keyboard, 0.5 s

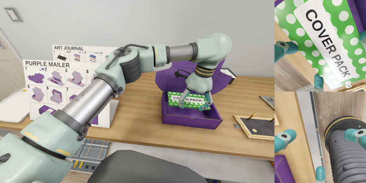R 459 328 110, 1 100 0, -70 0 -72, 85, tips 0 -51 147, 44 25 147, -44 26 146. L 236 357 345, -1 100 -1, 14 1 99, 94, tips 0 73 145, 36 -26 146, -39 -26 146. Base. Head 16 40. Camera 477, 0 64 76, 100 0 0

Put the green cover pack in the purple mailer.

L> d10 f75 w4 x15
